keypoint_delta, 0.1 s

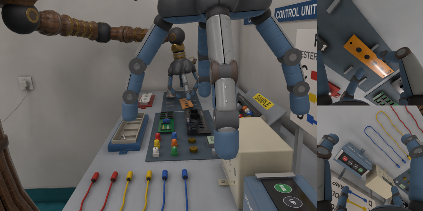R 63 98 321, 0 100 0, 8 0 100, 195, tips 0 -110 179, 109 0 179, 0 109 179, -109 0 179. L 112 303 1226, 11 99 -1, 99 -11 1, 52, tips 0 36 179, 146 0 158, 0 -35 179, -146 0 157. Base. Camera 351, -2 28 96, 100 7 0

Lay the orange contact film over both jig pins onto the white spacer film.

R500500500t500500500m500500500 L496520499509497501500500500t500500500i500500500m500500500r500500500 B500500500
